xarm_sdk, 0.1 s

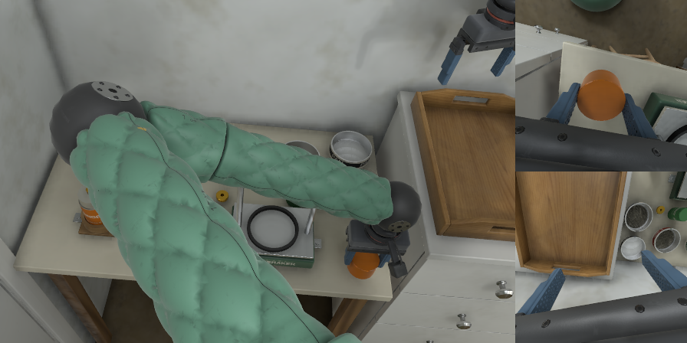R 696 -253 1148, 0 0 -100, 0 100 0, 110. L 499 -21 847, 0 0 -100, 33 94 0, 59. Base. Camera 165 368 1709, 56 -22 -80, -28 -96 7
right.set_servo_cartesian([696.1, -253.1, 1147.6, 179.9, -0.1, -180.0])
right.set_gripper_position(850)
left.set_servo_cartesian([498.9, -20.8, 847.5, 179.9, 0.0, 160.7])
left.set_gripper_position(456)
base.move(0.0, 0.0, 0.0)

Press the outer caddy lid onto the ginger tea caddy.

right.set_servo_cartesian([695.7, -252.8, 1147.9, 179.9, -0.1, -180.0])
left.set_servo_cartesian([501.7, 13.2, 889.4, 179.9, 0.0, 160.8])
left.set_gripper_position(386)
base.move(0.0, -0.1, 0.0)
